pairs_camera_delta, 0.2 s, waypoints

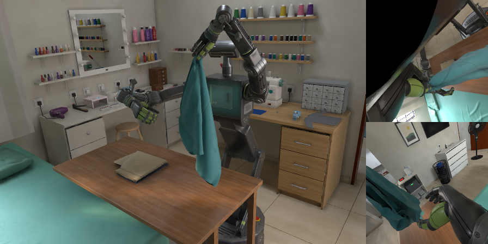R -139 -40 1465, 91 40 12, -2 34 -94, 60, tips 15 9 125, 21 84 125, 4 85 125, -13 85 121, -28 87 109. L 72 -295 1333, -62 77 13, -10 8 -99, 0, tips 15 -45 124, 22 -53 126, 3 -48 124, -12 -46 122, -28 -49 109. Base. Camera 1644, -5 -94 -34

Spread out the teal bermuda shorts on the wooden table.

R: position x=+0 y=+0 z=+0 grip=-1 thumb thumb_x=+0 thumb_y=+0 thumb_z=+0 index index_x=+0 index_y=+0 index_z=+0 middle middle_x=+0 middle_y=+0 middle_z=+0 ring ring_x=+0 ring_y=+1 ring_z=+0 little little_x=+0 little_y=+1 little_z=+0 | L: position x=+0 y=-1 z=+0 rotation rx=-0.1 ry=+0.0 rz=+0.0 thumb thumb_x=+7 thumb_y=-43 thumb_z=-29 index index_x=-4 index_y=+29 index_z=-15 middle middle_x=+2 middle_y=+11 middle_z=-6 little little_x=+0 little_y=+0 little_z=+0 | base forward=+0 left=+0 turn_left=+0.0
